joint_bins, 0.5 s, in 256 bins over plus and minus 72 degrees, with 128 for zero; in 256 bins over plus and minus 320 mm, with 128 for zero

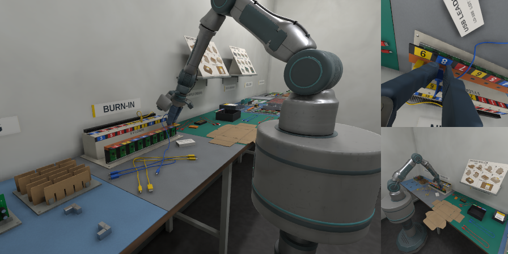R joints 14 45 101 40 16 -57, 672 -113 909, 39 8 -92, -12 99 4, 14. Torso joints 244. Base. Camera -16 713 1177, 54 -80 -27, -83 -56 0

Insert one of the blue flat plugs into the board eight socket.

128 129 127 129 128 127 0 128 128 128 128
